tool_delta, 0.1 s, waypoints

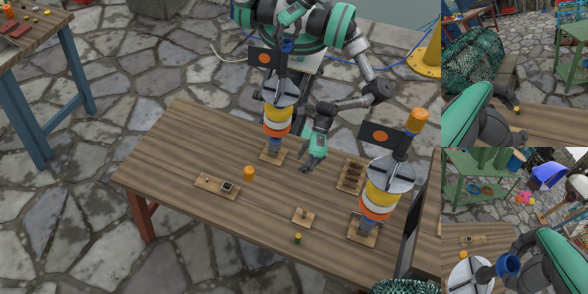R 223 879 1261, 0 100 0, -95 0 -31, 30, tips 15 24 124, 24 69 125, 6 69 125, -11 43 56, -22 42 51. L 277 1212 966, -42 90 -4, -8 1 100, 44, tips 15 -18 125, 24 -76 126, 6 -77 126, -10 -40 66, -21 -39 59. Base. Camera 1523, -1 76 65, 100 2 0

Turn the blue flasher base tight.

R500500500500500501502t500499500i500502500m500501500r501500500l501499501 L500500500500500500499t500500500i501500500r500499500l500500500 B501499500
